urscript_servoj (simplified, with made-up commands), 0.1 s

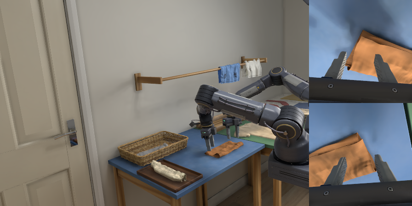R joints 17 64 39 80 122 -66 -118, 538 -126 52, -8 6 -100, -35 -94 -3, 52. L joints 15 65 40 79 123 -66 -116, 537 98 54, -9 -8 -99, 35 -94 5, 52. Torso joints 525. Base. Camera -386 1241 631, 76 -62 -20, -65 -76 -9
right: servoj([0.3001, 1.1119, 0.6843, 1.4032, 2.1339, -1.1523, -2.0599])
right: rq_move(135)
left: servoj([0.2567, 1.1368, 0.6930, 1.3840, 2.1486, -1.1548, -2.0303])
left: rq_move(135)
set_torso([0.525])
set_base([0.000, 0.000, 0.0000])

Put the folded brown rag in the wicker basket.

right: servoj([0.3160, 1.0997, 0.6950, 1.4631, 2.0820, -1.1126, -2.1474])
left: servoj([0.2667, 1.1244, 0.7020, 1.4400, 2.0970, -1.1238, -2.1167])
